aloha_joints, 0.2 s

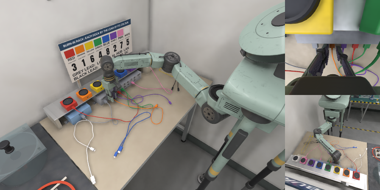R joints 19 105 -89 76 105 -95 57, 785 202 890, 0 0 -100, 2 -100 0, 22. Torso joints 582. Base. Camera 150 638 1582, 49 -56 -67, -76 -66 -1
[0.339, 1.840, -1.550, 1.335, 1.824, -1.653, 0.993, 0.18, 0.582, 0.000, 0.000, 0.000]

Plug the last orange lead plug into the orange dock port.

[0.339, 1.852, -1.536, 1.326, 1.832, -1.671, 0.991, 0.18, 0.582, 0.000, 0.000, 0.000]
